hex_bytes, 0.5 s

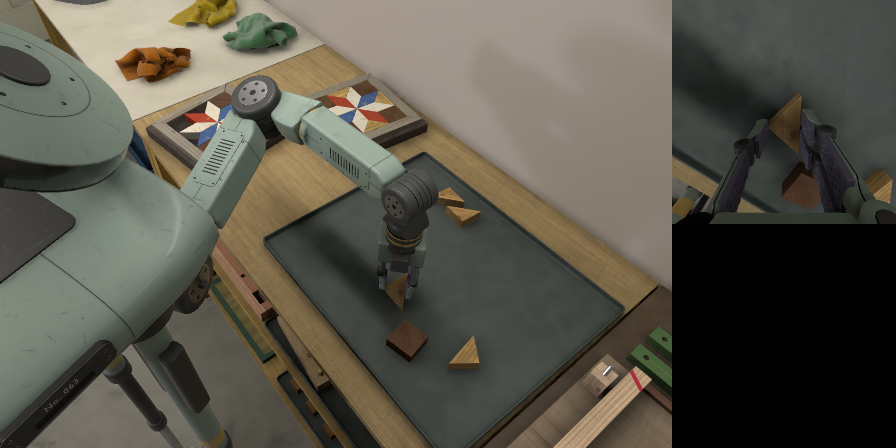R 114 840 569, 0 100 0, 98 0 -19, 38. Base. Camera 882, 0 76 65, 100 1 0

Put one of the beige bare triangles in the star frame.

8307C86A180080080FFFF800800800
